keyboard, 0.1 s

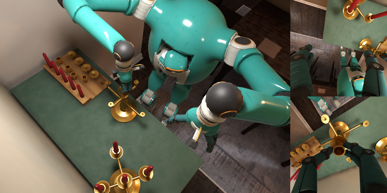R -22 748 448, 0 100 1, 37 1 -93, 24, tips 0 -21 146, 12 19 147, -12 20 147. L 195 572 182, 0 100 0, -85 0 52, 126, tips 0 75 145, 12 -74 147, -12 -74 147. Base. Camera 1014, 9 88 47, 100 -10 0

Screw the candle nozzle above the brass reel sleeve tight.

R> e10 x16 thumb 0 5 -2 index 0 -2 -1 middle 0 -1 -1
